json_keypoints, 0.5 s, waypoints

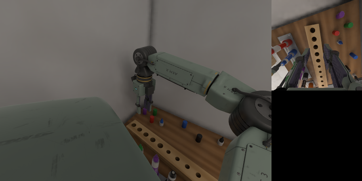R 450 486 975, 0 0 -100, 99 12 0, 38. Base. Camera 198 80 1364, 39 76 -52, 89 -46 0
{"arm": {"points": [449.6, 486.4, 1095.4, 420.9, 482.8, 975.4, 478.5, 489.8, 975.4]}, "base": [0.0, 0.0, 0.000]}

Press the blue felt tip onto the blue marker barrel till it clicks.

{"arm": {"points": [578.1, 489.9, 999.7, 549.6, 486.5, 879.6, 607.3, 493.4, 879.8]}, "base": [-0.2, 0.0, 0.000]}
